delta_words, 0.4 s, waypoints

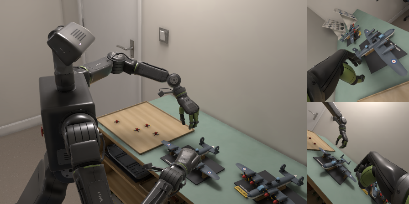R 142 810 1084, 28 76 58, 36 -65 67, 0, tips 21 44 80, 18 48 124, 6 44 74, -10 40 66, -22 38 59. L 175 844 1439, 8 100 0, -63 5 77, 36, tips 15 -17 124, 23 -68 125, 6 -68 125, -10 -41 66, -22 -39 60. Base. Camera 969, 0 45 89, 100 -1 0

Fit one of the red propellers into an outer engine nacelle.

R up 1t500500500i499500500m500500501r500500500l500500500 L left 99 down 22 away 62 tipaway 4 cw 8 tipright 3 close 14t500491500i500507500m500507500r500500500l500500500 B500500500
